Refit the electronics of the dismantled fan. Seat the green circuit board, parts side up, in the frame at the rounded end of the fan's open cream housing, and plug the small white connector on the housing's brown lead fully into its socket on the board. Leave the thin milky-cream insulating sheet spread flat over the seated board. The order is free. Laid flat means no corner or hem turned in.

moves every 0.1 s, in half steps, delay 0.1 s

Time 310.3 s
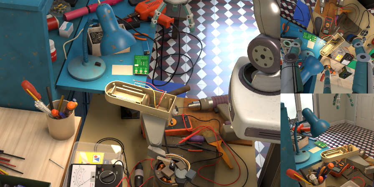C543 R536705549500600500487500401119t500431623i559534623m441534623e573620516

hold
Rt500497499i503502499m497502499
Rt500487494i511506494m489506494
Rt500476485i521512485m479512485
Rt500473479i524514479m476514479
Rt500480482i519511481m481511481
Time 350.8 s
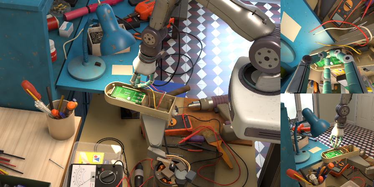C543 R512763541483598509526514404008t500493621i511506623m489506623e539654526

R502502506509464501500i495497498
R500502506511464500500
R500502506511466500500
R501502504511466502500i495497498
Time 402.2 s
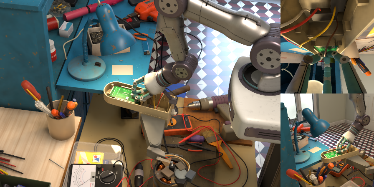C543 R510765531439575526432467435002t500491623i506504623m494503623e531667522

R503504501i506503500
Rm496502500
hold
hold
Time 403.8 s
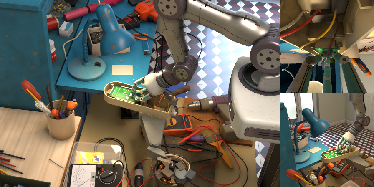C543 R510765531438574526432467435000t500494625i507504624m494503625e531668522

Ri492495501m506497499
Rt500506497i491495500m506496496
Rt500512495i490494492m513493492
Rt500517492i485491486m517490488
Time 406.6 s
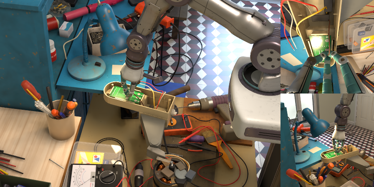C543 R504762529488599505423494436000t500495625i506503625m497502627e535655518

hold
R501500502
R501502502
hold
hold
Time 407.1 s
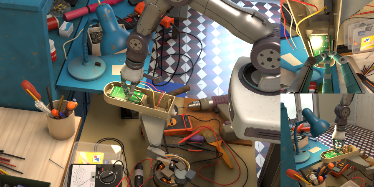C543 R503762529488599505423494436000t500495625i506503625m497502627e534655518

hold
Rt500515491i484491488m518489487
Rt500513493i486492491m515491490
Rt500512494i488493492m513492492
Rt500511495i490494493m512493493
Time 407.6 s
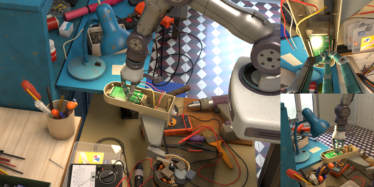C543 R504762529488599505423494436000t500495625i506503625m497502627e534655518

Rt500510495i491495494m511494494
Rt500509496i491495495m510494495
Ri492495495m509495495
Rt500508496
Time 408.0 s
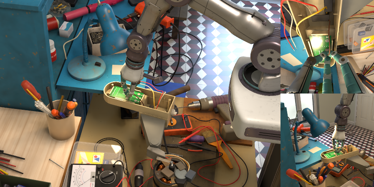C543 R504762529488599505423494436000t500495625i506504625m497502627e534655518

R500502500i492496495
R500500494i493496496m508495496
R500500489t500508497
R500502489
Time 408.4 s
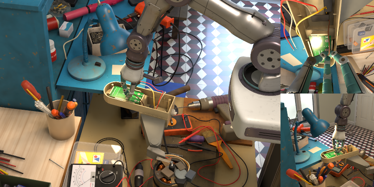C543 R504762529488599505423494436000t500495625i507504625m497502627e534655518

R502504493500500500500
R501504497
R501504502
R500504506
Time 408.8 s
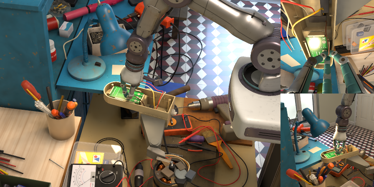C543 R503763527488599504423493436000t500495625i507504625m496502628e534655517

R501502508
R499500509
R499500509
R499500509
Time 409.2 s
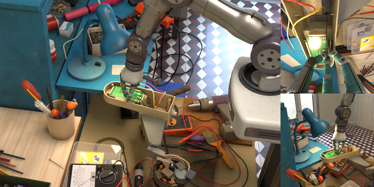C543 R503763528488599504423494436000t500495625i507504625m496502628e534656517

R501500508
hold
hold
hold
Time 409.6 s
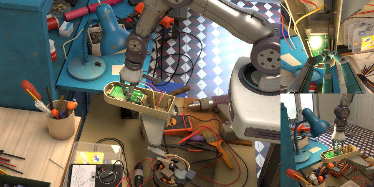C543 R503763530488599505423494436000t500495625i507504625m496502628e534656518

R501500502
hold
hold
hold
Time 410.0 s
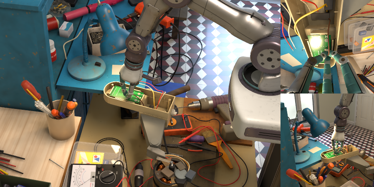C543 R503763530488599505423494436000t500495625i507504625m496502628e534656518

hold
hold
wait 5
R504494501503488501500
R509490501505476502500t500508496i491495495m510494495
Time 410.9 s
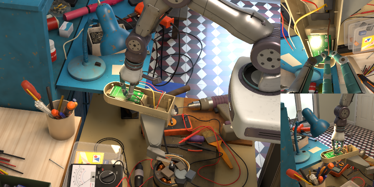C543 R503763530488599505424494436000t500495625i507504625m496502628e534656518

R511490502504470501500
R514494504506466500500
R514500504506464500500
R514500504506466500500
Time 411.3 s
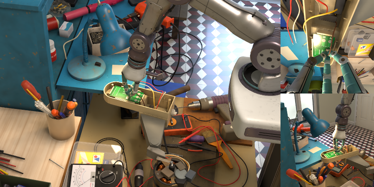C543 R505762530486599506440496420000t500495625i507504625m496502628e535654518

R513500502506466500500
R515500501506466500500
R514500504506464500500
R514502504506466500500
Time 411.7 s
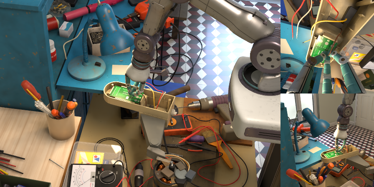C543 R507762530485599506462500407000t500495625i507504625m496502628e536653519

R511506502506470498500
R511510502504476499500
R507508502502486499500t500503497i495497496m505497496
Rt500495498i502501497m496502497
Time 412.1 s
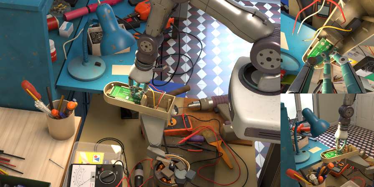C543 R510764531484598507482504402000t500495625i507504625m496502628e536653520

Rt500489498i507504498m489506497
Rt500488499i508505499m489506496
Rt500491500i507504500
Rt500497500i504502500
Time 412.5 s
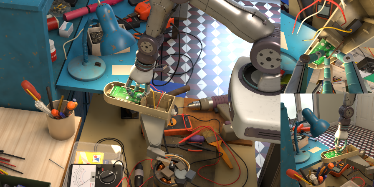C543 R510764531484598507482504402015t500485623i512507623m488507623e536654520

Ri501501500m498501500
hold
hold
R498488505496528508500t500499500i501500500m499500500
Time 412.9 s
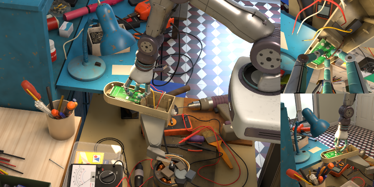C543 R510764531484598507482504402020t500483623i515508623m485508623e536654520

R495480510493560517500
R495482510492578524500
R499492509487584528500
R499500509483588531500
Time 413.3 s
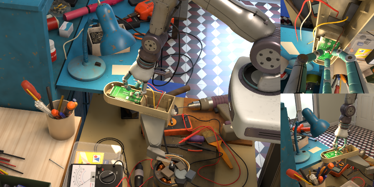C543 R508761532475596511443495418022t500482623i515509623m485509623e537652520

R500502506480588533500i499500500
R500502506478586533500t500504499i495497498m505497498
R502504506476584534500t500501500i499500500m499500500
R502508506476574534500t500503499i496498499m504498499
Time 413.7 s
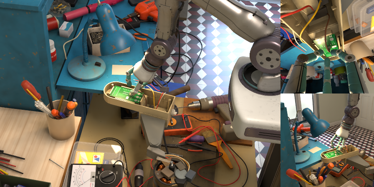C543 R508761534462591517410469468017t500484623i513508622m487508622e537653521

R501510504477562531500t500499501i501501501m498501501
R499512503483544525500t500503499i497498499m503498499
R501512502490528519500t500504499i496497498m504498498
R501508502495514510500t500501500i498499500m501499500
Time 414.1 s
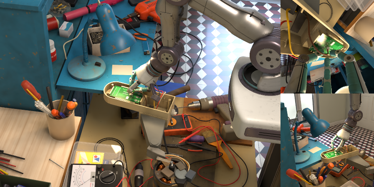C543 R507763535452585522414449510015t500486622i512507622m488507622e535657522

Rt500498501i502501501m498501501
Rm498501502
R502500499500500500500
Ri502501501
Ri500500501
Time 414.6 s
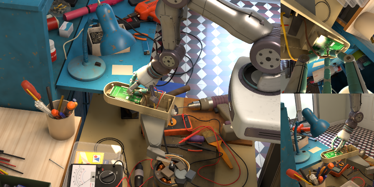C543 R507764535450584522417447514016t500485623i512507623m487507623e534659523

R500500500t500504499i495497498m505497498
R499502498t500501500i499500500m501500500
R499504498t500503499i496498498m504497498
R499504498t500503501i498499501m502499501
R499504498500500500500t500504501i497498501m503498501
